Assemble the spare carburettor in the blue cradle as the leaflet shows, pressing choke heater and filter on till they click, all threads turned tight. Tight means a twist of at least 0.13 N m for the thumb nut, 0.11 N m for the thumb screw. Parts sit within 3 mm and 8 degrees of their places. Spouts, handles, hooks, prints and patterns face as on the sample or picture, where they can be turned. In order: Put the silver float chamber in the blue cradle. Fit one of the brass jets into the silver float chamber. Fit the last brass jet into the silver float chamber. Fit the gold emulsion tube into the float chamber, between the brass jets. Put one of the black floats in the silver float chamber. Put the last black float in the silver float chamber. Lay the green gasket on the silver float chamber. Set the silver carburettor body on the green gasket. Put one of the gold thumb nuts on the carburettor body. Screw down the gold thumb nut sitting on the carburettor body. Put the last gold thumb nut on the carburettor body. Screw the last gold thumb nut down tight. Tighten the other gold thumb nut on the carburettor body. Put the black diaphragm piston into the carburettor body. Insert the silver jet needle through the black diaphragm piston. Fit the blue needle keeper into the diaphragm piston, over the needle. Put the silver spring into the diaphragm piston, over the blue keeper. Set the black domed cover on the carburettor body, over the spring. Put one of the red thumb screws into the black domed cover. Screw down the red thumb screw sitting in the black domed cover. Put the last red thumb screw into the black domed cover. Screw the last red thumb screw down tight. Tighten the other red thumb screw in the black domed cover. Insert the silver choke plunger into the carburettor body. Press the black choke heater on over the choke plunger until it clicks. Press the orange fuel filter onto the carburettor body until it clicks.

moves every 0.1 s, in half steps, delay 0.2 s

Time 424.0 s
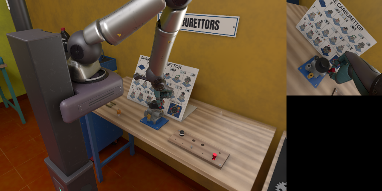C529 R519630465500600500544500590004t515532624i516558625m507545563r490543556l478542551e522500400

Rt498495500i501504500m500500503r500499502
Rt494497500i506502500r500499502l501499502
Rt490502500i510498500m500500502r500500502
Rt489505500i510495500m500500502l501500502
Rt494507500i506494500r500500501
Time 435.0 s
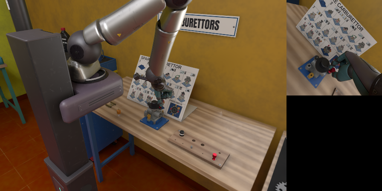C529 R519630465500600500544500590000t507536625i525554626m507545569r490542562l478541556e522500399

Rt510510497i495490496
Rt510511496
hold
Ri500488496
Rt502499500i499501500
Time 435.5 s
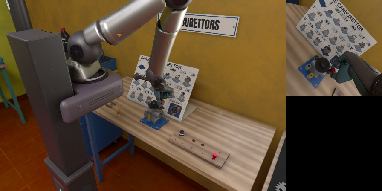C529 R519630465500600500544500590004t514532624i517557626m507545569r490542562l478541556e522501399

Rt502496500i499504500
Rt500496500i499504499
Rt496497499i503503499
Rt490501500i508500500
Rt488504500i512496500
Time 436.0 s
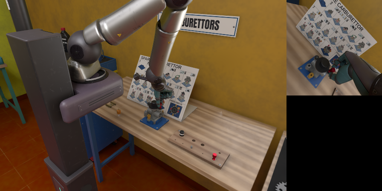C529 R519630465500600500544500590010t516529624i516561625m507545569r490542562l478541556e522501399

Rt490506500i510494500
Rt497508500i503493499
Rt505510499i497490498
Rt509511498i493488496
Rt511507499i495492497
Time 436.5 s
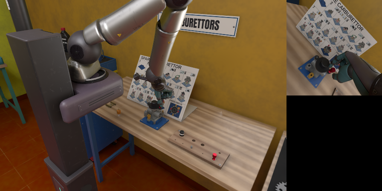C529 R519630465500600500544500590000t503535624i528555625m507545569r490542562l478541556e522501400

hold
Ri496492497
Rt510507498
Rt510508497i495491496
Rt510509497
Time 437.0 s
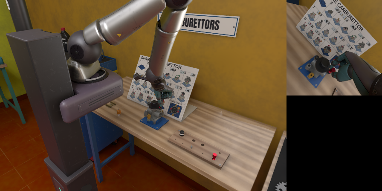C529 R519630465500600500544500590000t507535625i524555626m507545569r490542562l478541556e522500400

Rt509511496i496490495
Rt509512496
hold
Rt503500500i499500500
Rt502497500i499503500
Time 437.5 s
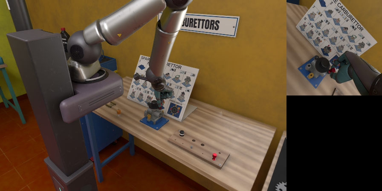C529 R519630465500600500544500590004t513533624i517558625m507545569r490542562l478541556e522501400

Rt501495500i499504500
Rt499496500i502503500
Rt493499500i507501500
Rt488503500i510497500
Rt488506500i510494500
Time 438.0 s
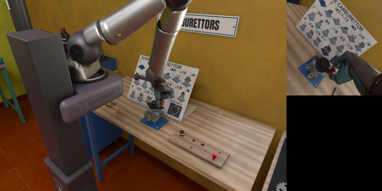C529 R519630465500600500544500590011t515528625i517562626m507545569r490542562l478541556e522501400

Rt494507499i506493499
Rt502509499i499492498
Rt508511498i495489497
Rt509511498i494489497
Rt510506499i496492497
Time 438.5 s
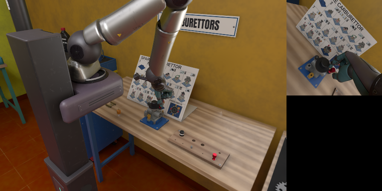C529 R519630465500600500544500590000t505536624i527553625m507545569r490542562l478541556e522501400

Ri496493497
Rt510507498i496492496
Rt510508497i495492496
Rt510509497
Rt510510497i496490496
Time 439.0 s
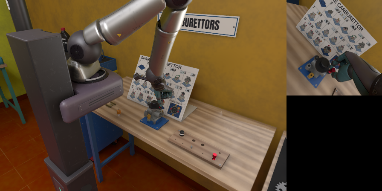C529 R519630465500600500544500590000t508535624i523555626m507545569r490542562l478541556e522501399

Ri497489496
Rt508512496
hold
Rt502498500i499502500
Rt502495500i499505500
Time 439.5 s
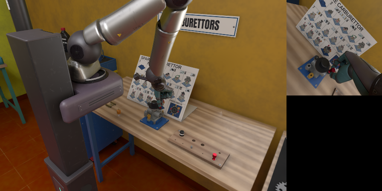C529 R519630465500600500544500590004t515532624i516558626m507545569r490542562l478541556e522501399

Rt500496500
Rt495498500i504502500
Rt490502500i510498500
Rt488505500i512495500
Rt491507499i508494499
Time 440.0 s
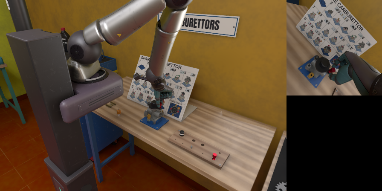C529 R519630465500600500544500590010t513528624i518562626m507545569r490542562l478541556e522501400

Rt498508499i501493498
Rt506510499i496490498
Rt510511499i494488497
Rt510506500i495492498
Rt510506499
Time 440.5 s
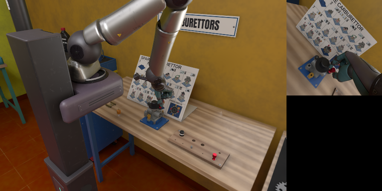C529 R519630465500600500544500590000t505537624i526553625m507545569r490542562l478541556e522500400

Ri496492496
Rt510508498i496492496
Rt510509497
Rt510510496i496490495
Rt510510496
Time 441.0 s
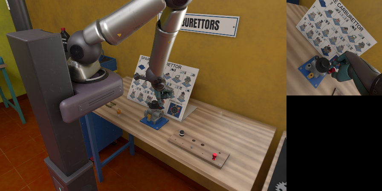C529 R519630465500600500544500590001t508535625i522556626m507545569r490542562l478541556e522500400

Rt509511496i497489496
Rt508512496
Rt503499500i498501500
Rt502496500i499503500
Rt501495500i499504500
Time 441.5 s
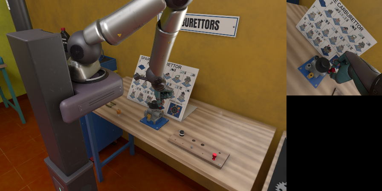C529 R519630465500600500544500590004t515533624i516558626m507545569r490542562l478541556e522501399

Rt498497500i503503500
Rt492500500i508500500
Rt488504500i511496500
Rt489506500i510494500
Rt495507500i504493499
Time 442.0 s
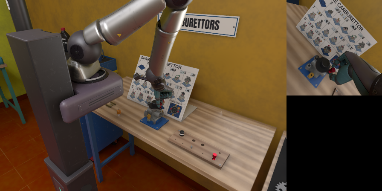C529 R519630465500600500544500590010t511528624i521561626m507545569r490542562l478541556e522501400

Rt503509499i498491498
Rt509511498i494489496
Rt511507499i495491497
Ri496492497
Ri496492497
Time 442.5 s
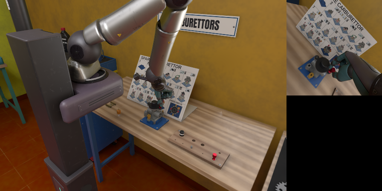C529 R519630465500600500544500590000t506537624i526553625m507545569r490542562l478541556e522501400

Rt509508498i495492496
Rt510508497
Rt510509497i496491496
Rt510510496i497490496
Rt509511496i497489496
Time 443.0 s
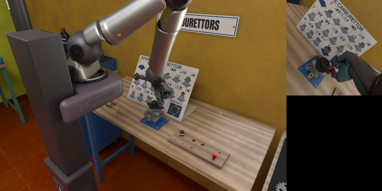C529 R519630465500600500544500590002t510534625i522556626m507545569r490542562l478541556e522501400

Rt508512496
Rt503500500i497500500
Rt502498500i499502500
Rt501496499i499504499
Rt499496499i501503499
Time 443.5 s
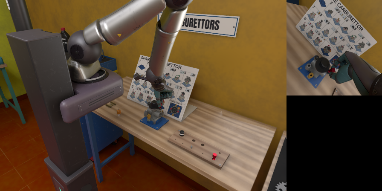C529 R519630465500600500544500590006t515531625i516559626m507545569r490542562l478541556e522501399

Rt494498500i505501500
Rt489502500i510498500
Rt488506500i511495500
Rt493507500i507494500
Rt500508500i500492499
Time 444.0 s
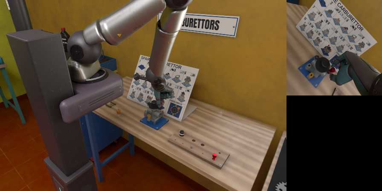C529 R519630465500600500544500590009t508529624i524560626m507545569r490542562l478541556e522501400

Rt507511499i495489497
Rt509511498i494488496
Rt510506499i496492497
Rt510506499
Ri496492496
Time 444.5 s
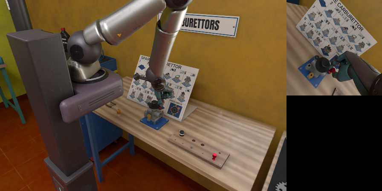C529 R519630465500600500544500590000t505537624i525553625m507545569r490542562l478541556e522501400

Rt510508498i495492496
Rt510508497
Rt511510497i496490496
R498500498t510511496i497489496
hold
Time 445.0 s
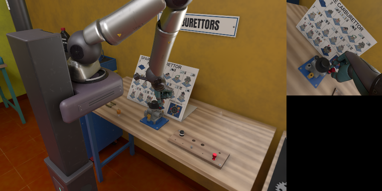C529 R519630465500600500544500590002t510534624i521556626m507545569r490542562l478541556e522501400

Ri499488496
Rt503499500i498501500
Rt502495500i498504500
Ri499504499
Rt496497499i503502499
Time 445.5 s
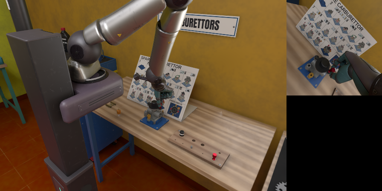C529 R519630465500600500544500590006t515531624i516559626m507545569r490542562l478541556e522501399

Rt491501500i509499500
Rt488505500i512496500
Rt490506500i510494500
Rt497507500i503493499
Rt505510499i496491498
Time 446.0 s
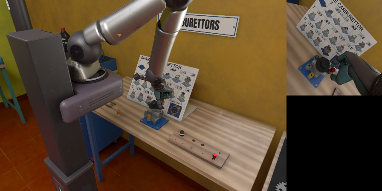C529 R519630465500600500544500590006t505531624i527559626m507545569r490542562l478541556e522501400

Rt509511498i493488496
Rt510507499i495492497
hold
Rt510506499i496493497
Rt510507498
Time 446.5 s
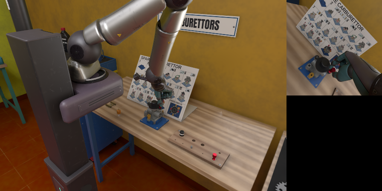C529 R519630465500600500544500590000t506537624i525553625m507545569r490542562l478541556e522501400

Rt510508497i495492496
Rt510509497
Rt510510496i496490495
Rt508512496i497489496
Rt507512496
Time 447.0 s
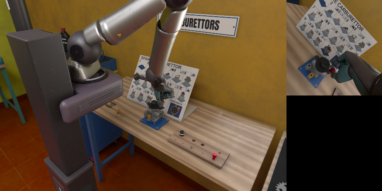C529 R519630465500600500544500590003t511533624i520557626m507545569r490542562l478541556e522501400

Rt503500500i499500500
Rt502497500i500503500
Rt501495500i500504500
Rt498496500i502503500
Rt492499500i506500500
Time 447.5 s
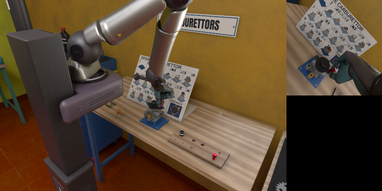C529 R519630465500600500544500590006t516531624i516559626m507545569r490542562l478541556e522501399

Rt488503500i510497500
Rt488506500i510494500
Rt494507499i506494499
Rt502509499i499492498
Rt508511499i494489497
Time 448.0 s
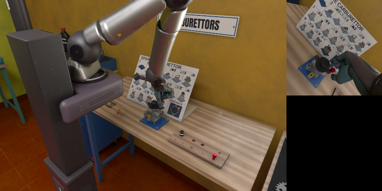C529 R519630465500600500544500590005t503532625i527558626m507545569r490542562l478541556e522501400

Rt509511498i494489496
Rt510506499i496492497
hold
Rt510507498i496492497
Rt510508497i496492496
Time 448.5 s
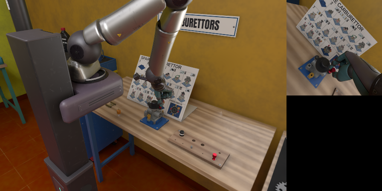C529 R519630465500600500544500590000t506537624i524553625m507545569r490542562l478541556e522501400

Rt511509497i496491496
Ri496490496
Rt509511497
Rt508512496i498489496
R498500498
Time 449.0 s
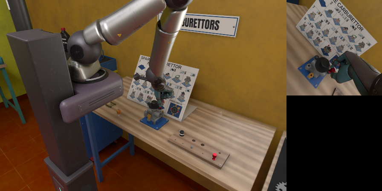C529 R519630465500600500544500590003t512533624i519557626m507545569r490542562l478541556e522501399

Rt503498499i499502499
Rt502495500i499505500
Rt500496500
Rt495498500i504502500
Rt490501500i509498500
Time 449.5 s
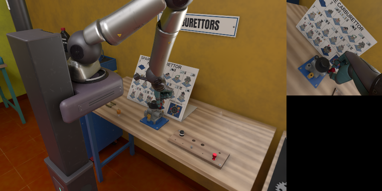C529 R519630465500600500544500590009t516530624i516561626m507545569r490542562l478541556e522501399

Rt488505500i512495500
Rt491507500i508494500
Rt499508500i502492499
Rt506510499i496490497
Rt510511498i494488496
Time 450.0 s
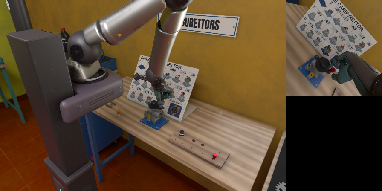C529 R519630465500600500544500590002t503534624i528557626m507545569r490542562l478541556e522501400

Rt510506499i495492497
hold
Ri495492497
Rt510508497
Rt510509497i495492496
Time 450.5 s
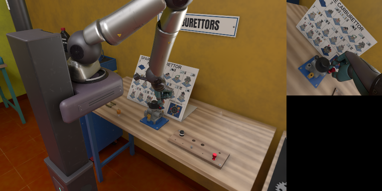C529 R519630465500600500544500590000t507536625i525553626m507545569r490542562l478541556e522501400

Rt510510496
Rt510511496i497490495
Ri498489496
hold
Rt503499500i498501500
